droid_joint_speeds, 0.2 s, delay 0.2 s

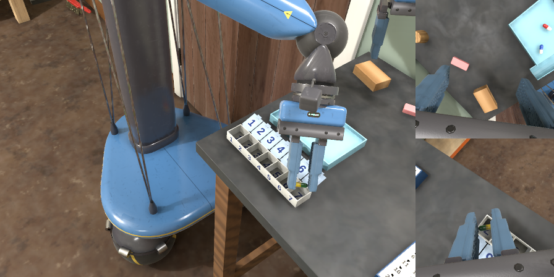R joints -31 22 51 -42 -68 -90, 582 -74 49, 47 -45 -76, -69 -72 0, 21. L joints -2 12 95 1 -100 133, 535 194 155, 12 -3 -99, -75 -65 -7, 94. Torso joints 804. Camera 800 -410 568, -54 38 -75, 58 82 0

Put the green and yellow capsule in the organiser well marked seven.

[0.00, 0.01, -0.04, -0.01, 0.02, 0.03, 0.80, 0.00, 0.00, 0.01, 0.00, 0.00, 0.00, 0.00, 0.000]
